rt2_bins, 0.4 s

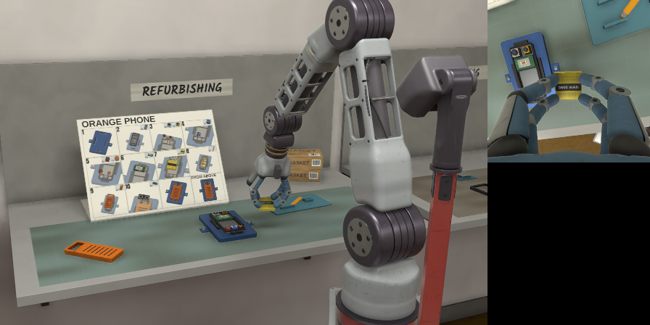R 594 -383 87, 17 -24 -96, -94 -34 -8, 29, tips 18 -22 146, 18 23 146, -18 23 146, -18 -24 146. Base. Camera 437 1169 661, 14 -95 -29, -99 -14 1

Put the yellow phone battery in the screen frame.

0 188 143 110 163 155 161 227 128 128 128 128 128 128 128 128 128 128 128 128 128 128 128
